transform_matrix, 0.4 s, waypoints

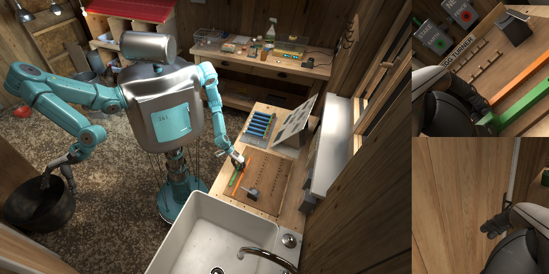R 352 -489 507, 50 -41 -76, -63 -78 0, 96, tips 15 -12 123, 21 106 124, 4 106 125. L 299 315 36, 8 7 -99, -79 -60 -10, 7, tips 15 -36 124, 24 -57 126, 6 -58 125. Base. Camera 919 -201 1139, -62 30 -72, 46 89 -2
right matrix: 0.593 -0.631 0.501 0.352 -0.482 -0.776 -0.407 -0.489 0.645 0.000 -0.764 0.507; gripper: 0.096; thumb: 0.015 -0.012 0.123; index: 0.021 0.106 0.124; middle: 0.004 0.106 0.125
left matrix: 0.605 -0.793 0.077 0.299 -0.796 -0.601 0.065 0.315 -0.005 -0.101 -0.995 0.036; gripper: 0.007; thumb: 0.015 -0.036 0.124; index: 0.024 -0.057 0.126; middle: 0.006 -0.058 0.125
base: 0.000 0.000 0.000

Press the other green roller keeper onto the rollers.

left matrix: 0.605 -0.793 0.077 0.298 -0.796 -0.601 0.065 0.317 -0.005 -0.101 -0.995 0.046; gripper: 0.000; thumb: 0.017 -0.054 0.118; index: 0.022 -0.048 0.122; middle: 0.006 -0.050 0.121
